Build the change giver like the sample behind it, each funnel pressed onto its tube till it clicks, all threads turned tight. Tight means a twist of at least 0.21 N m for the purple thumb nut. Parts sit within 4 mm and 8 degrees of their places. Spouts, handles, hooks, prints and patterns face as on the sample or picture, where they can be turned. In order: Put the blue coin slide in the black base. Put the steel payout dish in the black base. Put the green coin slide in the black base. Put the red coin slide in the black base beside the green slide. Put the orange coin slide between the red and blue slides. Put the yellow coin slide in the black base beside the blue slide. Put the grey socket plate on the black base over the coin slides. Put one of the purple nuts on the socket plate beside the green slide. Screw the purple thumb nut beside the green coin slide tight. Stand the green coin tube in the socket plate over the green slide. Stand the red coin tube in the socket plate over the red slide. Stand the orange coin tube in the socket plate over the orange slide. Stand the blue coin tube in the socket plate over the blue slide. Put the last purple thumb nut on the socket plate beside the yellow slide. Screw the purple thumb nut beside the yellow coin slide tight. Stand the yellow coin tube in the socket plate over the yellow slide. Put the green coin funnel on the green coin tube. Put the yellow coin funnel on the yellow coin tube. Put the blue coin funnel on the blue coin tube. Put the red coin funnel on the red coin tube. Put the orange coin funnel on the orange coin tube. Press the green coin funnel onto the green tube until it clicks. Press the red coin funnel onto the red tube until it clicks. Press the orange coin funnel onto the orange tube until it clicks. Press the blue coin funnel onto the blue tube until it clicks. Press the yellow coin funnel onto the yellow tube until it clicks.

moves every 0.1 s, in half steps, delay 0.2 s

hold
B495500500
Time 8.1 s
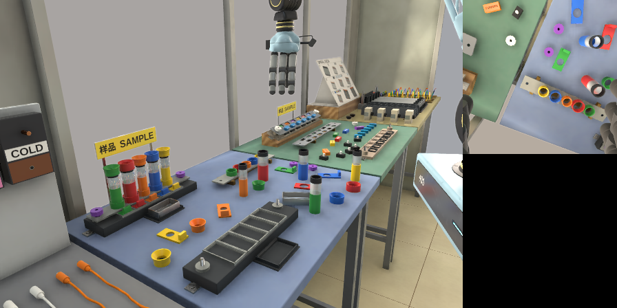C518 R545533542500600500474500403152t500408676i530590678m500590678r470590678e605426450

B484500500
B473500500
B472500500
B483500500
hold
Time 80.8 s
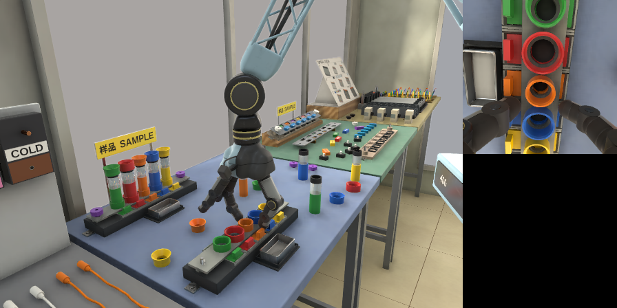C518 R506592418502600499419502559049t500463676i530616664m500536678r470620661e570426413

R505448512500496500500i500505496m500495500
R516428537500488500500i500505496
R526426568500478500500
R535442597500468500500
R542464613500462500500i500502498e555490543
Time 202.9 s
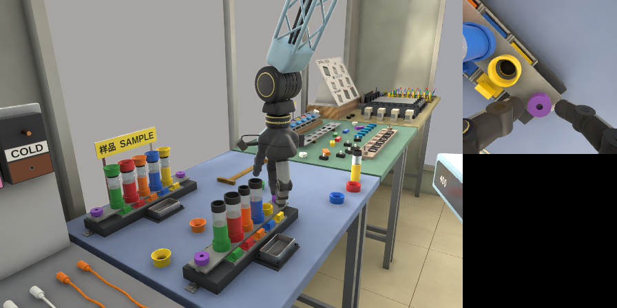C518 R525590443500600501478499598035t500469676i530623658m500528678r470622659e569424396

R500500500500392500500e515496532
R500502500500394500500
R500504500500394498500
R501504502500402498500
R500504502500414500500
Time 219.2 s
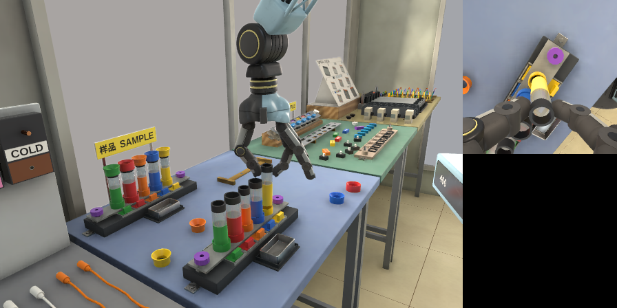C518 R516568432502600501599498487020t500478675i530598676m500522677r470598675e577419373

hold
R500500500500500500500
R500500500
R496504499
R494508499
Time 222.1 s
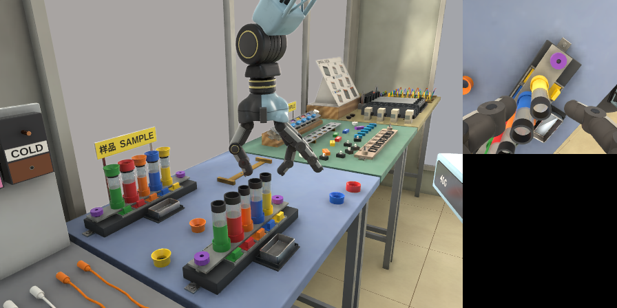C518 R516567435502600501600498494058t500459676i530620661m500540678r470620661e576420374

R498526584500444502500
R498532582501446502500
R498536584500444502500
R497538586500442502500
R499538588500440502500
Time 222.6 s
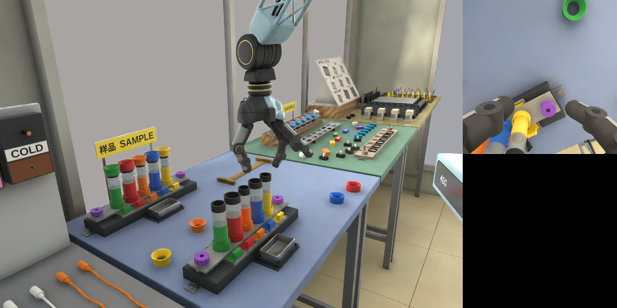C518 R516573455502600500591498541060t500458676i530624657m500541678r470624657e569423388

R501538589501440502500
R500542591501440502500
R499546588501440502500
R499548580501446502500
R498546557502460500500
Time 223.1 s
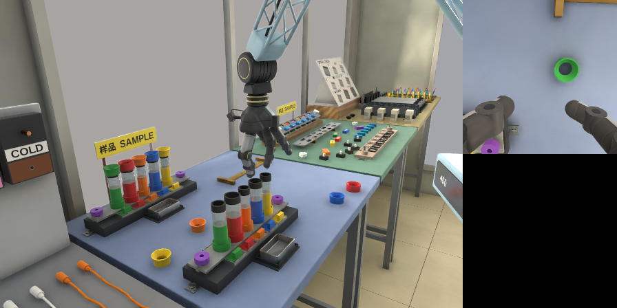C518 R516584478501600500557500582060t500458676i530624657m500541678r470624657e561430408

R500538535502476500500
R499522512
hold
hold
hold
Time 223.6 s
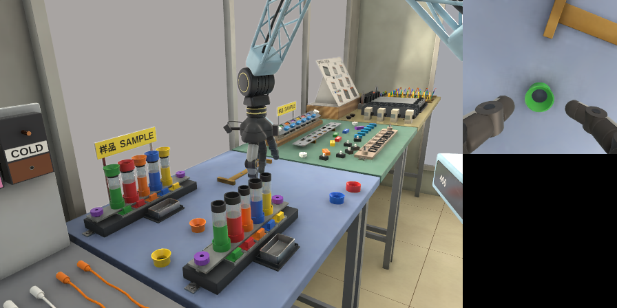C518 R516593489501600500534499594060t500458676i530624657m500541678r470624657e557438422

R502508500t500502500m500498500
R502518500t500505500m500495500
R502528499
R500530500t500505500m500495500
R502528500t500505500m500496500
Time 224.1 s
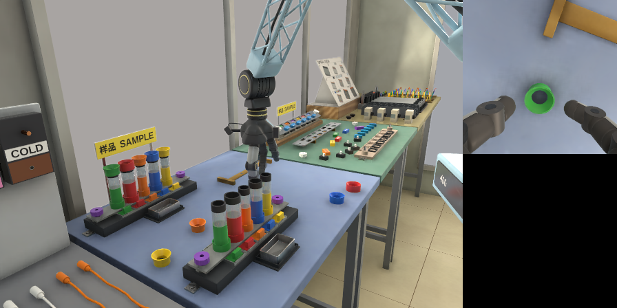C518 R516594489500600501535499594057t500459676i530624657m500539678r470624657e556438422

R502520500t500505500m500495500
R500510498t500505500m500496500
Rt500505500m500496500
Rt500505500m500496500
R500500500t500505500m500496500
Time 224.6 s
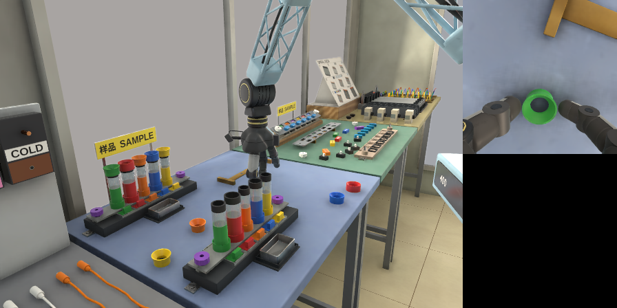C518 R516600489500600501535499594042t500466676i530624657m500532678r470624657e554441425

Rt500505500m500496500
R500496500t500502499m500496499
R499474496498498500500t500506498i500494505m500489497r500494505
R497446487498496500500t500510496i500493506m500482494r500493506
R489422460500490500500t500511497i500493506r500493506
R483416430500484500500t500512497i500492506m500482495r500492506
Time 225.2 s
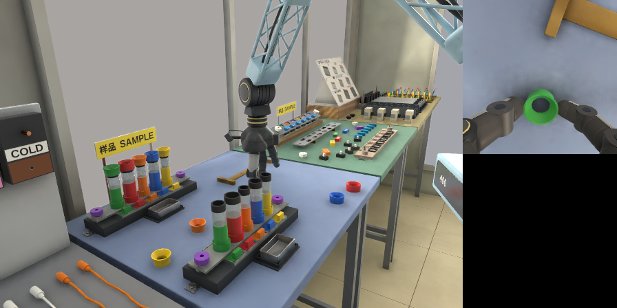C518 R516599488501600500534500594036t500470676i530624658m500530678r470624658e555440424

R475424403500476500500t500511497i500492506r500492506
R471436392500472498500i500492506r500492506
R469448385499472498500i500492505r500492505
R467452383499472498500i500492505r500492505
R470454381499470498500i500493504r500493504
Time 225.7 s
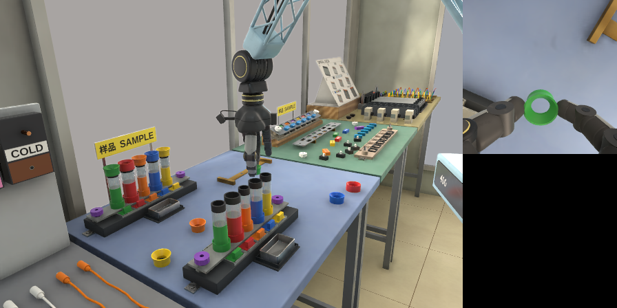C518 R511580470500600501519499598034t500471675i530612667m500529678r470612667e565428408

R470452381498470500500i500492504r500493504
R470454381498472500500
R469454385498472500500i500494503r500495503
R467454383499470498500i500494502r500496502
R467454383499470498500
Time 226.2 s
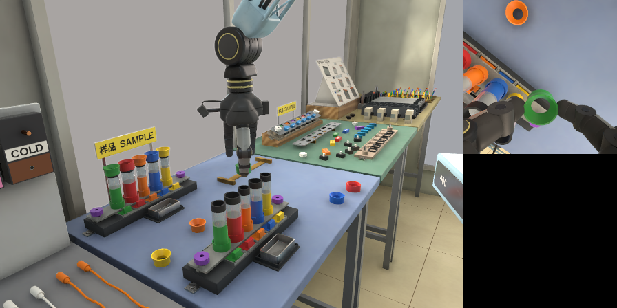C518 R503568440501600501494499600034t500471675i530600674m500529678r470601674e575420394

R467456383498472500500
R471464386498472500500
R471482392498474500500r500499500
R474504405498476500500
R483532436499484498500
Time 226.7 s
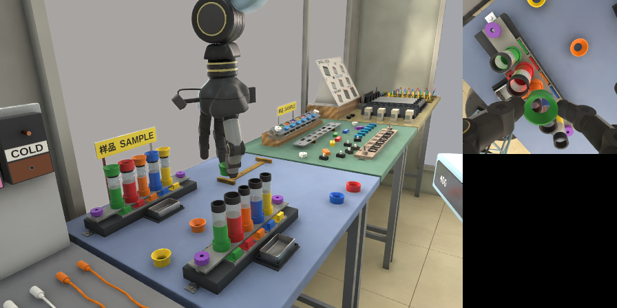C518 R495557413502600501471500596034t500471675i530594676m500529678r470597676e582417385

R491546469498492500500r500498501
R496536491
hold
R502500500
hold
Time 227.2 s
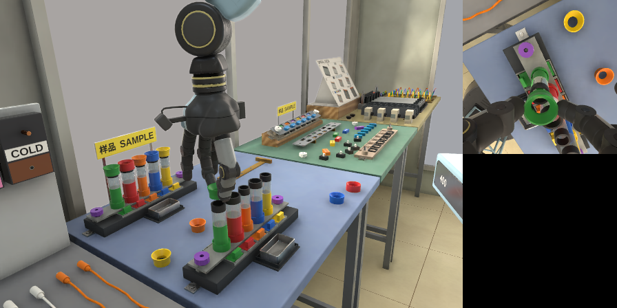C518 R490562396502600501457501590034t500471675i530594676m500529678r470596676e577419381

hold
hold
R498502500
R498506500
R498512500
R500514500
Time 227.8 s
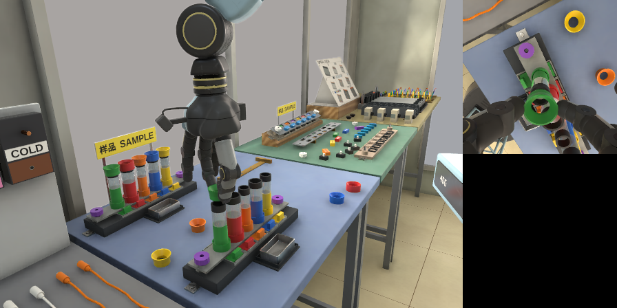C518 R490563396502600500457501590034t500471675i530594676m500529678r470594677e577419381

R500516500
R500516500
R500514500
R500512500
R500508500
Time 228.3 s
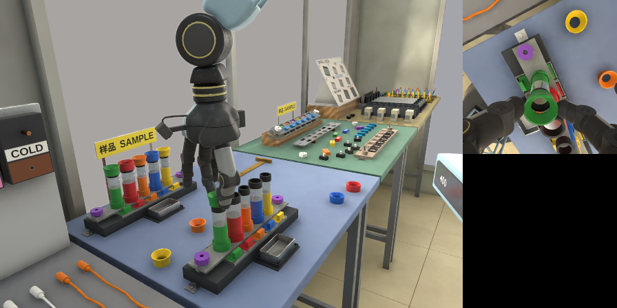C518 R489567396502600500457501590034t500471675i530594676m500529678r470594677e574420381

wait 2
Rt500505499m500491498
R500502500t500499500m500499500
Rm500501500
hold
Rt500499500m500501500
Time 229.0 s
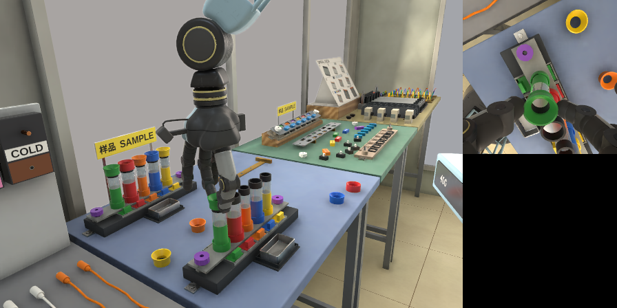C518 R489568396502600500457501590035t500470676i530594676m500529678r470594677e573421381

Rt500498500i500502499m500501500r500502499
Rt500494500i500506498m500505500r500506497
R500496500t500490500i500517491m500509500r500517491
R500476500t500489500i500518490m500510500r500519489
R493456502t500492500i500516490m500507500r500517489
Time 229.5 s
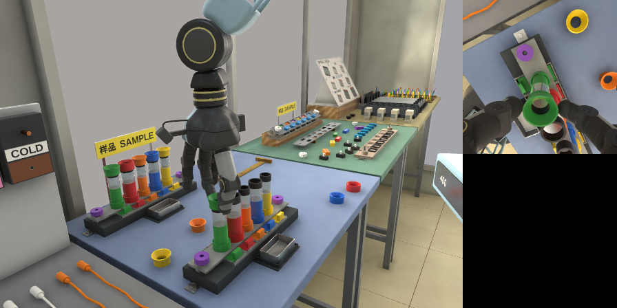C518 R489568396502600500457501590043t500466676i530598674m500533678r470598675e573421381

R464456503i500513491r500513490
R433480504i500511492r500511491
R412528505500500500500i500509493
R412566505r500505496
R420588505501500502500
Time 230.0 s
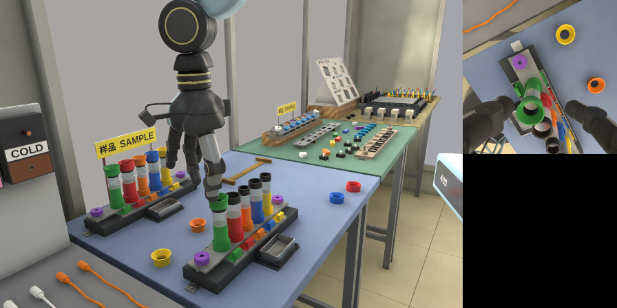C518 R480561396502600500457501590060t500457676i530621660m500541678r470621660e573421381

R425592502
R435588502
R448584503499500504500
R464574503
R481560501
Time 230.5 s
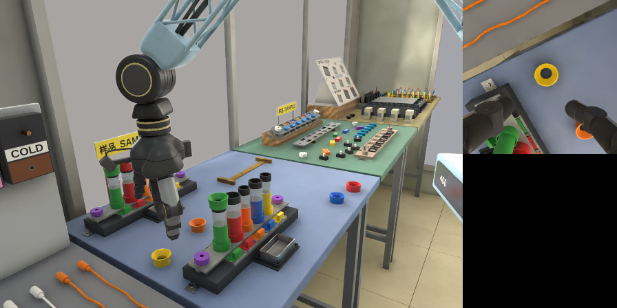C518 R461583398502600501457500590060t500457676i530624657m500541678r470625657e549436381

R492534498
R498514500
hold
R502500500
R502502499t500502500m500499500
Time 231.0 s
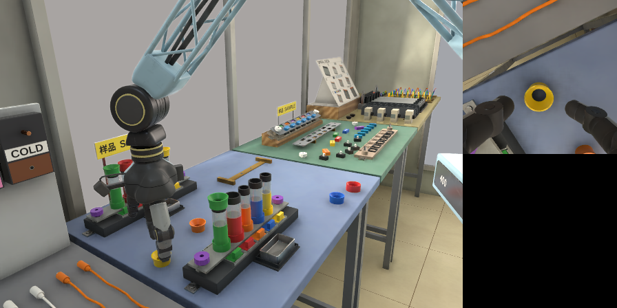C518 R458593398500600500457500590060t500457676i530624657m500541678r470625657e541444382

R502508499t500505500m500495500
R502518500
R500528500t500505500m500495500
R500532500t500505500m500495500
R500528500t500505500m500495500
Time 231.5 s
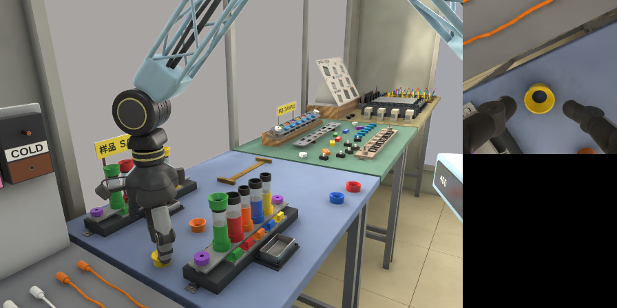C518 R458596398500600500457500590053t500461676i530624657m500537678r470625657e540445382

R501520502t500505500m500495500
R501510502t500505500m500495500
Rt500505500m500495500
Rt500505500m500496500
Rt500505500m500496500
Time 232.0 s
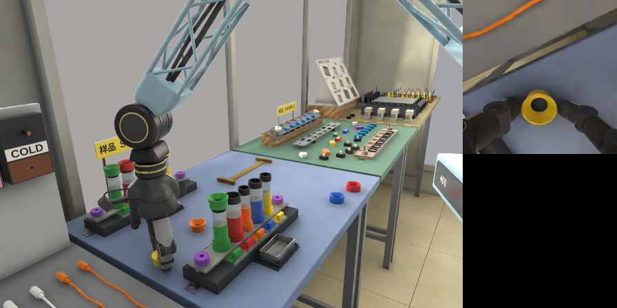C518 R458601398500600500457500590039t500467676i530624657m500530678r470625657e537448382

Rt500501500m500499500
R500496500t500504499i500498501m500492498r500498501
R500472500t500508497i500495505m500485495r500495505
R502440500t500511496i500493506m500482494r500493506
R507404504i500492506r500492506
R516384510500498500500t500511497i500492506m500483495r500492506
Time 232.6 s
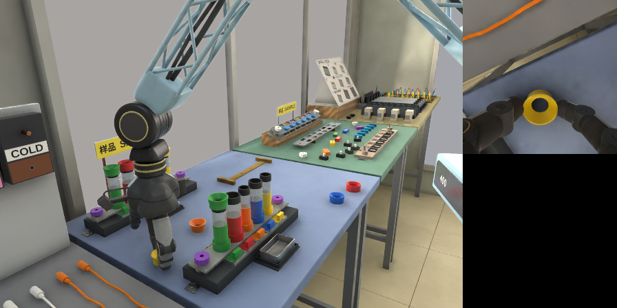C518 R458599398500600500457500590033t500470676i530622659m500527678r470622659e538447382

R536380521i500492506m500482495r500492506
R558388533500498498500i500492505r500492505
R579408547500496498500i500492505r500492505
R591426556i500492505r500492505
R602442563500496500500i500492505r500492505
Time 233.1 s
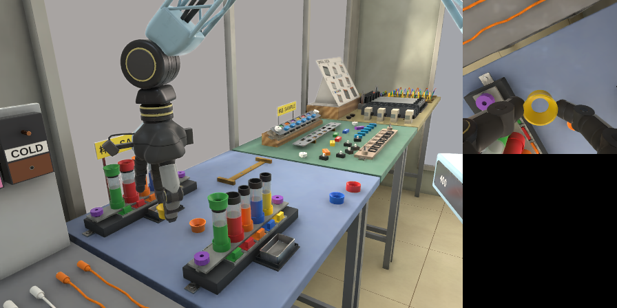C518 R465572402500600500456499590032t500471675i530611668m500527678r470611668e555432383

R606450564500496498500i500492505r500492505
R608454564500496498500
R608456564500496498500
R608464564500496498500i500499500r500499500
R602478561500496498500
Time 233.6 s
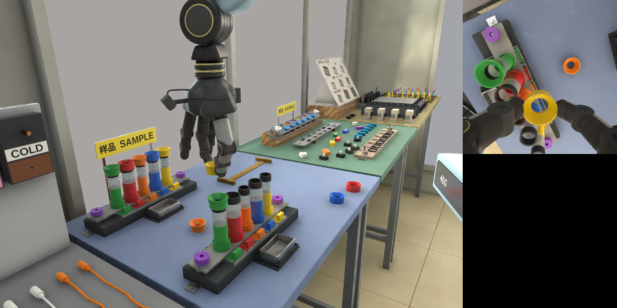C518 R490557417499600501453499588032t500471675i530599675m500526678r470599675e580418388

R585512554500496498500
R566542541i500498500r500498501
R539560524500498498500
R518558511i500497501r500497501
R505538503
